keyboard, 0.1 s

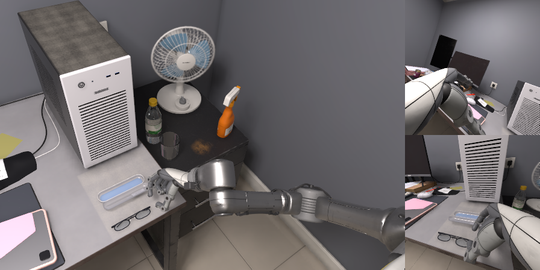R -67 860 532, -50 79 -36, -58 0 81, 14, tips 16 30 122, 18 72 123, 7 47 80, -11 43 71. L -173 624 184, -17 43 89, 94 34 1, 104, tips 9 10 133, 25 -112 135, 7 -113 135, -11 -113 131. Camera 913, 6 73 68, 100 -9 0

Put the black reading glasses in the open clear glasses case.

R> a9 f8 s5
